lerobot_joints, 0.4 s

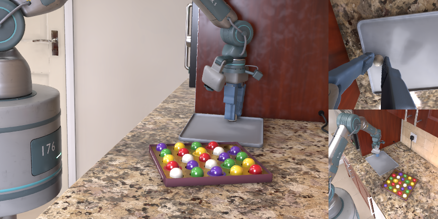R joints -37 55 78 0 48 -124, 557 396 24, -1 0 -100, -32 -95 1, 24. Torso joints 285. Camera 727 -976 361, -26 94 -23, 96 27 2
{"j1.pos": -36.9, "j2.pos": 54.6, "j3.pos": 77.8, "j4.pos": 0.2, "j5.pos": 47.9, "j6.pos": -124.5, "grip.pos": 27, "t1.pos": 284.6}

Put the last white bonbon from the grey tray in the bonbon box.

{"j1.pos": -36.7, "j2.pos": 52.7, "j3.pos": 78.3, "j4.pos": 0.2, "j5.pos": 49.3, "j6.pos": -124.6, "grip.pos": 27, "t1.pos": 284.7}
